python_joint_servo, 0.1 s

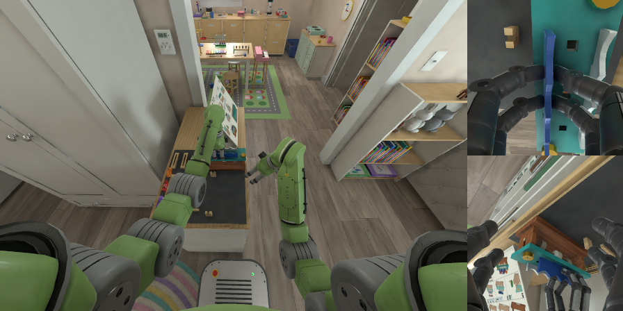R joints -6 -12 44 102 135 144 0, 506 -108 162, 34 24 -91, -71 70 -8, 100, tips 18 -58 147, 18 58 147, -18 58 147, -18 -58 147. L joints -11 31 31 48 60 -145 -110, 618 77 117, -5 -2 -100, 100 1 -5, 1, tips 18 10 141, 18 -6 141, -18 -6 140, -18 10 142. Torso joints 732. Base. Camera 121 -10 753, 62 2 -78, 2 -100 -1
right.servo_j([-0.113, -0.210, 0.767, 1.774, 2.364, 2.507, -0.002])
right.gripper.move(0.100)
right.move_thumb(0.018, -0.058, 0.147)
right.move_index(0.018, 0.058, 0.147)
right.move_middle(-0.018, 0.058, 0.147)
right.move_ring(-0.018, -0.058, 0.147)
left.servo_j([-0.197, 0.537, 0.535, 0.837, 1.044, -2.534, -1.912])
left.gripper.move(0.001)
left.move_thumb(0.018, 0.010, 0.141)
left.move_index(0.018, -0.006, 0.141)
left.move_middle(-0.018, -0.006, 0.140)
left.move_ring(-0.018, 0.010, 0.142)
torso.move(0.732)
base.move(0.000, 0.000, 0.000)

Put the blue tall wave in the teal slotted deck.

right.servo_j([-0.113, -0.211, 0.768, 1.775, 2.364, 2.507, -0.002])
right.move_thumb(0.018, -0.057, 0.147)
right.move_index(0.018, 0.059, 0.147)
left.servo_j([-0.196, 0.538, 0.539, 0.833, 1.047, -2.539, -1.909])
left.gripper.move(0.030)
left.move_thumb(0.018, 0.023, 0.147)
left.move_index(0.018, -0.025, 0.148)
left.move_middle(-0.018, -0.026, 0.147)
left.move_ring(-0.018, 0.024, 0.148)
